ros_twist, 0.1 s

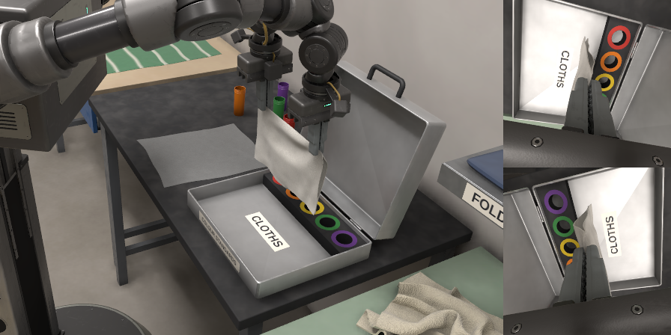R 621 -64 283, 6 4 -100, -82 -57 -7, 2. L 507 101 284, 5 4 -100, 82 57 6, 2. Base. Camera 551 -1042 863, -5 83 -55, 99 9 6

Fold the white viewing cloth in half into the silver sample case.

right_twist: {linear: {x: 0.000, y: 0.000, z: 0.000}, angular: {x: 0.00, y: 0.00, z: 0.00}}
right_gripper: {position: 0.000}
left_twist: {linear: {x: 0.000, y: 0.000, z: 0.000}, angular: {x: 0.00, y: 0.00, z: 0.00}}
left_gripper: {position: 0.000}
cmd_vel: {linear: {x: 0.000, y: 0.000}, angular: {z: 0.00}}
